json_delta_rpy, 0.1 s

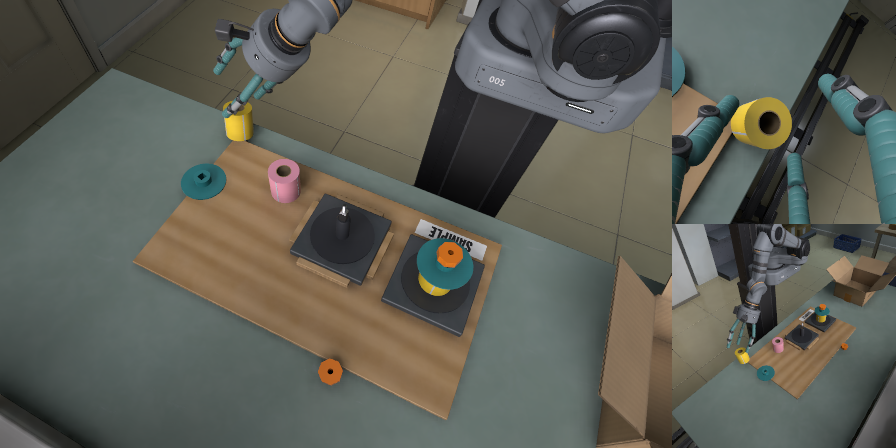R 260 -480 103, 5 -61 -79, -24 -77 59, 88. Camera 774 -25 687, -48 -21 -85, -44 90 3

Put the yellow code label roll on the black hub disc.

{"arm": {"position": {"x": 0.9, "y": -2.5, "z": -9.1}, "rotation": {"roll": 0.1, "pitch": -0.6, "yaw": 0.0}}}
